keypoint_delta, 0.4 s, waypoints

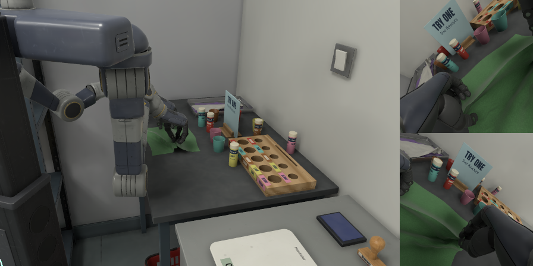R -68 537 1055, 8 99 8, 94 -11 33, 0, tips 15 33 124, 21 46 124, 4 45 124, -12 47 122, -28 49 109. L -123 574 1244, 5 100 0, -98 5 -17, 36, tips 15 -17 125, 21 -67 126, 4 -67 125, -13 -67 121, -28 -70 109. Base. Camera 1451, 1 44 90, 100 -3 0

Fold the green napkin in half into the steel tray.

R500500500500500500500500500t501511497i499495498m500499499r500500500l500501500 L499503500518499502487500497t500488498i500507498m500504499r500507500l500508500 B500500500
